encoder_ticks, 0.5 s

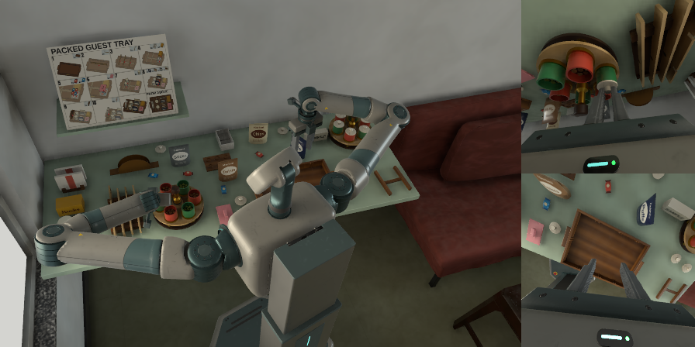R joints 94 73 -72 135 -74 104 -115, 398 -361 242, 1 0 -100, 0 -100 0, 58. L joints 97 58 -117 135 36 -50 -110, 572 196 105, 58 -32 -74, 49 87 0, 16. Torso joints 654. Base. Camera -576 509 1558, 54 -38 -75, -54 -84 4
3112,2873,1231,3584,1203,3234,734,58,3150,2705,719,3583,2460,1475,794,16,654,0,0,2048

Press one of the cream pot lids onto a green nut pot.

3114,2873,1231,3584,1204,3234,734,58,3152,2706,719,3583,2469,1477,791,8,654,0,0,2048
